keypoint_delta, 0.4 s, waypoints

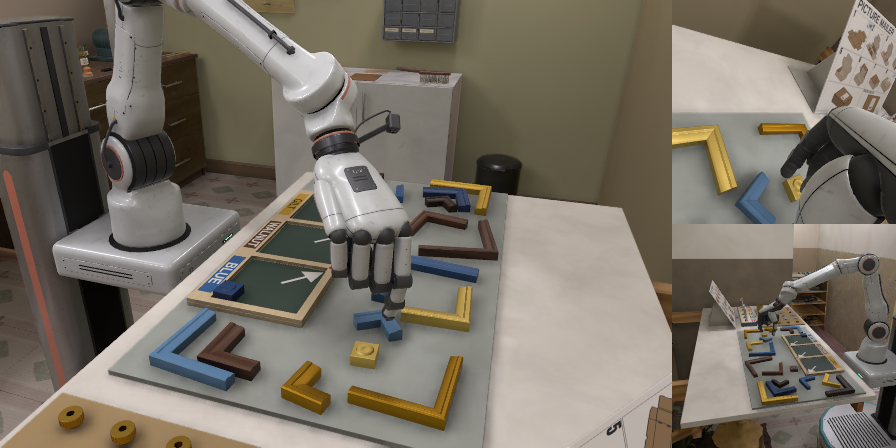R 54 402 643, 0 100 -1, 43 -1 -90, 41, tips 21 23 177, 21 110 178, 9 62 105, -14 57 93, -30 55 85. Base. Camera 472, 0 42 91, 100 0 0

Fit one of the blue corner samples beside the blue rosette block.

R525509494504500502497498489t500501500i500500500m500501500r500500500l500501499 B500500500
